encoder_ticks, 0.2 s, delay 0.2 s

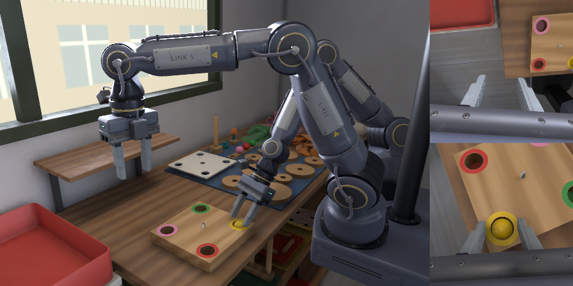R joints -43 58 5 107 45 -3 107, 357 215 61, 19 54 -82, 94 -34 0, 49. L joints 7 23 -36 62 -2 86 131, 433 520 309, -1 0 -100, -18 -98 0, 50. Torso joints 497. Base. Camera -85 923 591, 57 -75 -34, -80 -60 0
1557,2710,2100,3264,2564,2009,3264,49,2123,2307,1636,2758,2023,3029,3535,50,497,0,0,2048

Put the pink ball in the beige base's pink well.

1569,2615,2036,3302,2567,2085,3249,57,2122,2307,1636,2758,2023,3029,3536,50,497,0,0,2048
